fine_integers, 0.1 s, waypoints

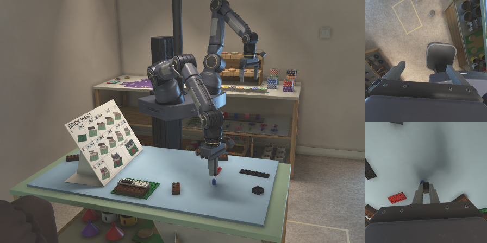R 624 -374 75, 1 0 -100, 19 -98 1, 15. L 272 265 317, 0 0 -100, 0 -100 0, 110. Base. Camera 1549 -1301 719, -73 61 -31, 65 76 -3
62396,-37412,7544,31223,2967,140,1478,27177,26486,31661,31405,-1,-39,11000,0,0,0

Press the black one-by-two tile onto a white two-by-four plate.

56237,-47357,9500,31032,4929,40,700,27187,26400,31694,31406,-7,-16,11000,-56,-9,-4
